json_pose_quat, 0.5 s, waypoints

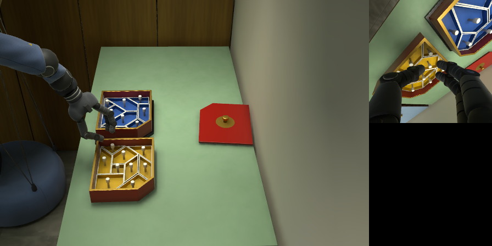R 530 -688 933, 46 -8 -88, 76 54 35, 25, tips 0 -25 177, 15 23 178, -15 23 178. Base. Camera 524 -1938 1955, 19 76 -62, 97 -22 2
{"arm": {"position": [0.530, -0.688, 0.933], "rotation": [0.226, 0.470, 0.849, 0.080], "gripper": 0.025, "thumb": [0.000, -0.025, 0.177], "index": [0.015, 0.023, 0.178], "middle": [-0.015, 0.023, 0.178]}, "base": [0.000, 0.000, 0.000]}

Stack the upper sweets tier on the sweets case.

{"arm": {"position": [0.483, -0.759, 0.925], "rotation": [0.290, 0.677, 0.640, 0.222], "index": [0.015, 0.024, 0.178], "middle": [-0.015, 0.024, 0.178]}}
